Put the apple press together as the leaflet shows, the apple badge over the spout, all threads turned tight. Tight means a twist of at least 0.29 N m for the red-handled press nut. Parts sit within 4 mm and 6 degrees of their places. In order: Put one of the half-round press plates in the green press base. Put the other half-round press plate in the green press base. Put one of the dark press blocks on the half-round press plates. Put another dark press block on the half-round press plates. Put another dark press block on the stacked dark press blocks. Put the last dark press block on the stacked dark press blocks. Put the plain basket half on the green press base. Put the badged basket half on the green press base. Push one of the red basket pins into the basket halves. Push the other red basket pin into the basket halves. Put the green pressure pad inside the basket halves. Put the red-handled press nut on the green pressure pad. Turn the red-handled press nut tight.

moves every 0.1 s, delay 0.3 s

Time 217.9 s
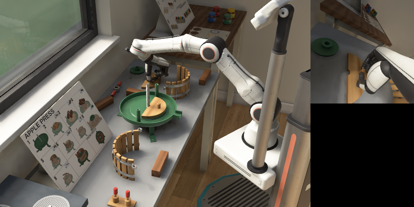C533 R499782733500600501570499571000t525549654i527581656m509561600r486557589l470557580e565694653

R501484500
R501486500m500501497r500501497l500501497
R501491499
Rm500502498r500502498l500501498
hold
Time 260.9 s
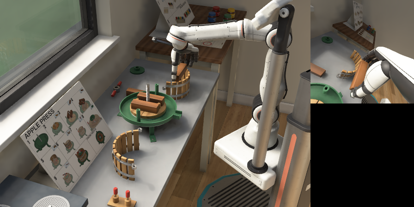C533 R527735677495600509537494593126t521494677i529641678m506641678r482635672l460647646e624662617

R467503451
R468506452498499500500
R472509457
R477512464498499500500
R485514477
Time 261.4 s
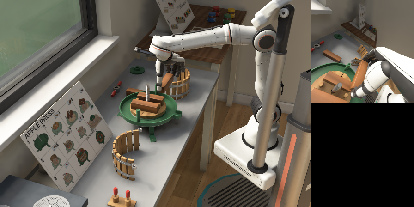C533 R509735651496600508537494593126t521494677i529641678m506641678r482635672l460647646e609663617

R492513488
R497507495
R500502499
hold
hold
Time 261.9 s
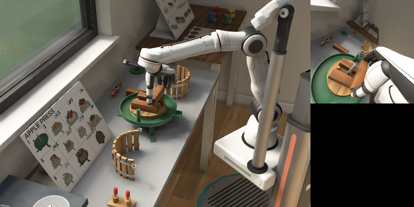C533 R500741637497600507536495593126t521494677i529641678m506641678r482635672l460647646e596666613

R499501502500500501500
R497503504500500502500
R497505504500499503500
R498505504
R499504503
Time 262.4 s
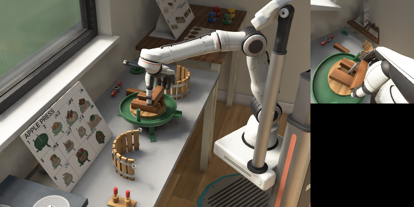C533 R499742637495600506536496593126t521494677i529641678m506641678r482635672l460647646e596666613

R500504501
R501502500501500501500
R501500500
Rt499516502i500489502
hold
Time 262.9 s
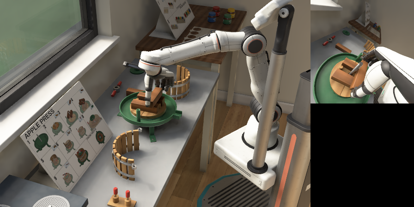C533 R498745638493600506535496594126t521494677i529641678m506641678r482635672l460647646e596666614

Rt499512502i500491502m500495501
Rt500504501i500497501m500498501
Rt501500500i500501500m500501500r500501500
Rt501499500i500502500r500502500l500502499
Rt501499500i500502500m500502499r500503500l500503498
Rt500498500i500502500m500503500r500503500l500503498
Rt500495500i500503500m500506500r500507500l500506496
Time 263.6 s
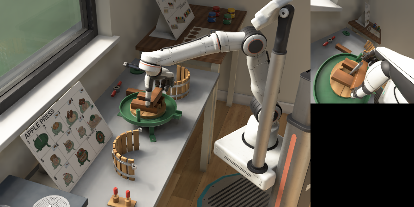C533 R498745638492599507535496594128t520492676i530641678m506641678r482635672l460647646e596666614

Rt500490497i500509497m500510498r500514498l501506496
Rt500491497r500515498l500506496
Rl500505496
Rt500497499i500508497l499502498
Rl499500500
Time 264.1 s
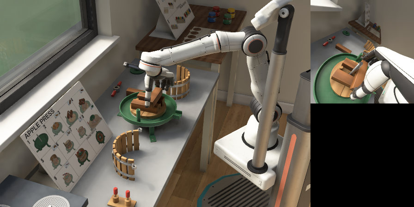C533 R498745638492599507535496594137t521487676i530648677m505648677r482644672l461653642e596666614

R501498500
R501491499i500502498l499500500
R501482499500499500500t500499499i500503498m500501499r500501499
R500471503500495500500m500501500
R498464508500491500500i501507497
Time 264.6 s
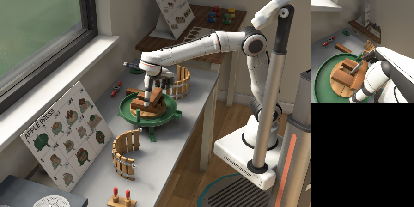C533 R498745638492599507535496594137t521480673i530653675m505653675r482654671l461653642e597666614

R496465516500483500500
R493471524500476500500
R490477531500474500500
R488484535500474500500
R486493540500473501500
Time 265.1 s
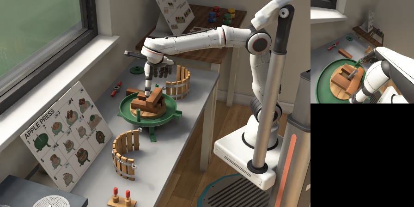C533 R496730642492600506520496598137t521479672i530651676m505654675r482655670l461650644e602664615

R486499544501472502500
R485506544501473502500
R485514545501474502500
R485522544501474503500
R486528543501474503500
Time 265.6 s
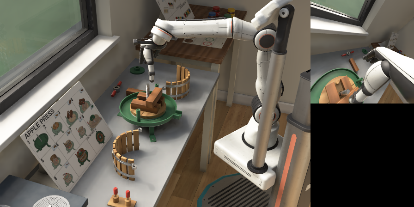C533 R489724661493600501468497595137t521479672i530652676m505654675r482655670l461650644e611663619

R488532538501476503500
R490535532501479503500
R492539527501480503500
R494544523501481502500
R496548519500484502500
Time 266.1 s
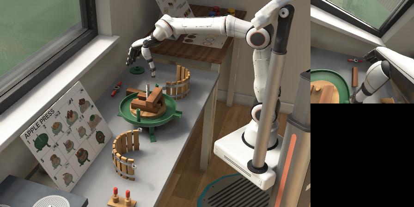C533 R480737683494600497426498567137t521479672i530652676m505654675r482655670l461650644e606664625

R497545513500489502500
R499540508500493502500
R501528502500497502500
R502519500500499501500
hold
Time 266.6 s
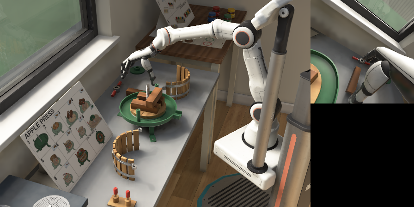C533 R476760695495600495408497538137t521479672i530652676m505654675r482655670l461650644e595669636

hold
hold
R502505499
R502511499
R502515499
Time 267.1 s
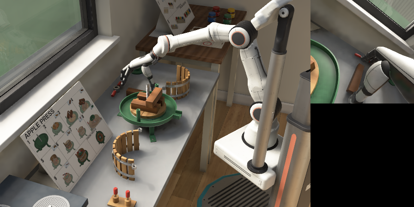C533 R476769696494600495406496535137t521479672i530652676m505654675r482655670l461650644e593670638

R502516499
R502513499
R501509500
R501504500
hold
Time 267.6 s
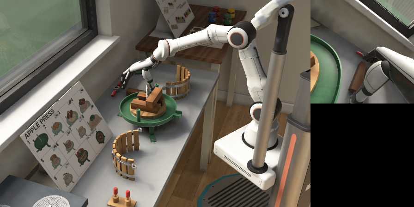C533 R476775695494600495406496535137t521479672i530652676m505654675r482655670l461650644e591671639

hold
Rt500502502i500494502m500497502r500498501l500495503
Rt500505503i500492503m500494503r500496503l500493504
Rt500506503i500492502m500494502
Rt500508503i500502500m500494501r500495502l499496502
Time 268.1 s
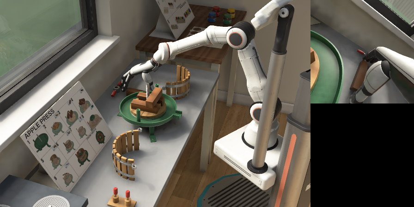C533 R476778695494600495406496535137t521479672i530651676m505654675r482655670l461650644e591671640

Rt500506502m500495500r500494501l499495503
Ri500504499m500495500r500494500l499495503
Rm500495500r500495500l500495502
Rm500495500r500495500l500497501
Rm500495500r500495500l500495502
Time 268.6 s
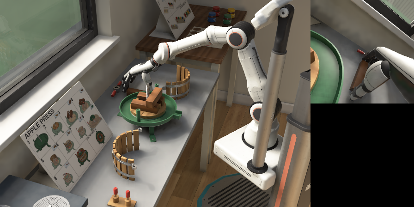C533 R476778695494600495406496535137t521487676i530646678m506645678r482647673l461637651e591671640

Rm500495500r500495500l500494501
Rt500506501i500495501m500499500r500496500l499509496
Rt500513503i500492502m500498500
Rt500518504i500490503m500497501
Rm500495500
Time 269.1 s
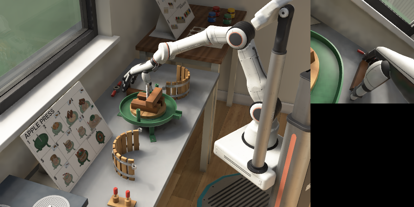C533 R476778695494600495406496535135t521488676i530647677m506640678r482639673l461626655e591671640

Ri499490502m500492501r500499500
Rm500492500l500499501
hold
Ri500491502
R501498500
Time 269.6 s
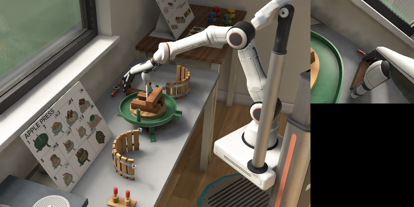C533 R476778695494600495406496535130t521491677i530643679m505641678r482638673l460638650e591671640

R501492500
R501486500
R501483499
R501485499
R501491500
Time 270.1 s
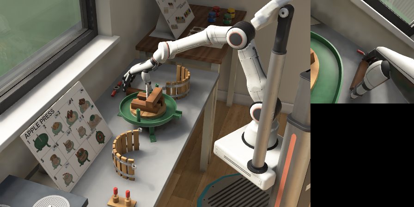C533 R476777695494600495406496535130t521491677i530643678m505641678r482637673l460637651e591671640

R501496500
hold
hold
hold
hold
R502498500
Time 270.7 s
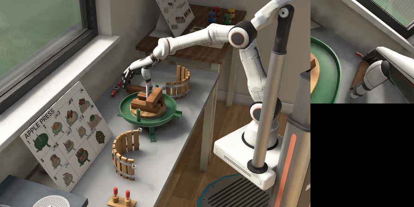C533 R476772695494600495406496535130t521491677i530643678m505641678r482637673l460637651e592670639

R502497500
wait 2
R501499500
hold
R501494499500498500500
R502486496500495500500
R502478492500489500500
R502473486500483500500
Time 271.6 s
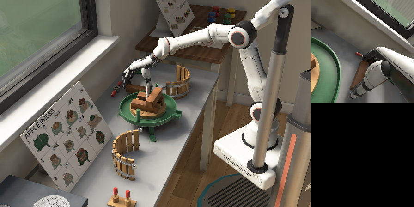C533 R476771695494600495406496535130t521491677i530643678m505641678r482637673l460637651e593670639

R503470479500477500500
R504469473500474500500
R504469468499473500500
R504469463499472499500
R504471460499472499500
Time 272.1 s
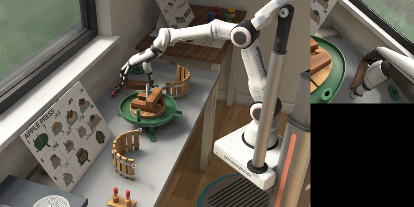C533 R477759688496600495400496505130t521491677i530643678m505641678r482637673l460637651e595669638

R505473459498472499500
R505476459498472499500t499515503
R505480459499472499500
R505484461499472498500
R505488464499472498500
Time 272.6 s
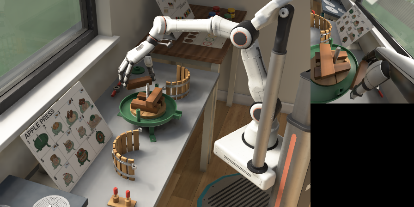C533 R480744667500600495411497454130t521491677i530643678m505641678r482637673l460637651e594669636

R504494468499472499500
R504500473498474499500
R503506480498479498500
R502510489499486498500
R502509494499492499500
